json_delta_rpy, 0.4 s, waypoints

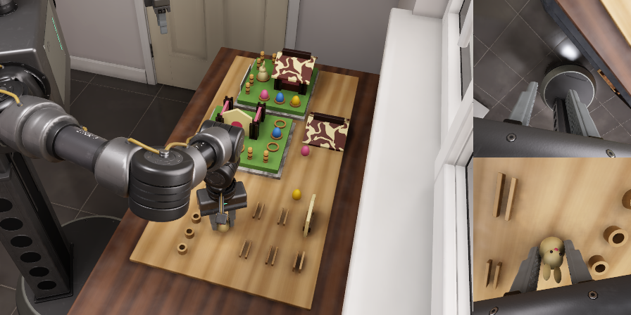R 463 -362 36, 0 0 -100, -100 -3 0, 33. L 410 290 210, 0 0 -100, 7 -100 0, 40. Camera 339 -1046 1006, 16 67 -73, 97 -22 0

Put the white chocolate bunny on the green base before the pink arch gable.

{"right": {"position": {"x": 13.9, "y": 37.3, "z": 50.0}, "grip": 0.29}, "left": {"position": {"x": -0.1, "y": 0.0, "z": 0.1}}}
